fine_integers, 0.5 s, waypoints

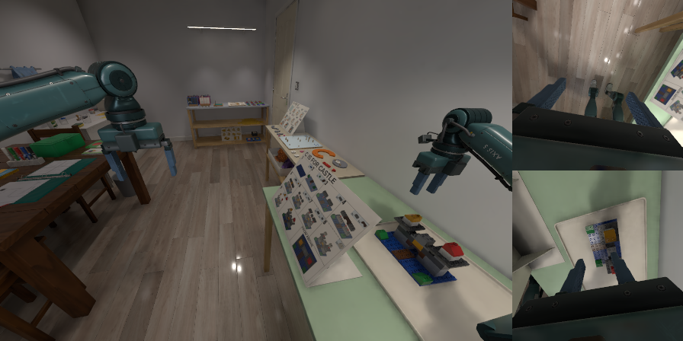R 438 -602 253, 0 0 -100, -6 -100 0, 48. L 533 184 345, 0 0 -100, 0 -100 0, 110. Base. Camera 118 -16 570, 85 -16 -51, -19 -98 0
43840,-60199,25287,31394,-903,-65,4780,53307,18387,34507,-31415,-5,3,11000,0,0,0

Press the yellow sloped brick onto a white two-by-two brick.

43922,-59615,25924,31491,-894,-186,4779,53316,18369,34503,-31416,-4,2,11000,-22,0,0
